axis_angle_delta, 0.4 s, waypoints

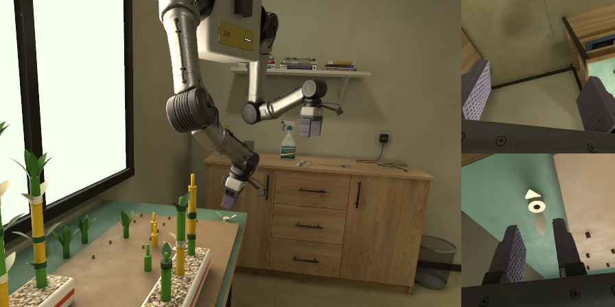R 129 -65 67, -27 -11 -96, 35 -94 0, 32. L 273 264 309, 0 0 -100, 0 -100 0, 94. Base. Camera 758 -923 441, -58 79 -18, 80 60 4

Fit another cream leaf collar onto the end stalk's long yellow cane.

right position: -0.7 -0.4 -2.7; rotation: -0.14 0.21 -0.97 0.1
left position: 0.0 0.0 0.0
base: 0.0 0.0 0.0
